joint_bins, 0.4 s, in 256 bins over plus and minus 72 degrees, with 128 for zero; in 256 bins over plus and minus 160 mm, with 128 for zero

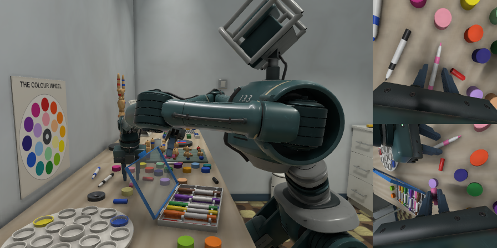R joints 119 78 -122 135 105 -51 40, 346 -182 94, 16 54 -83, 22 -84 -50, 14. L joints 95 -6 -106 65 -75 64 -12, 482 -141 20, 3 -24 -97, -99 -17 1, 34. Torso joints 272. Base. Camera 289 728 331, -1 -99 -13, -100 1 1

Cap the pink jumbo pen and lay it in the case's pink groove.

128 128 128 128 128 128 128 0 127 128 128 128 128 127 128 79 128 128 128 128
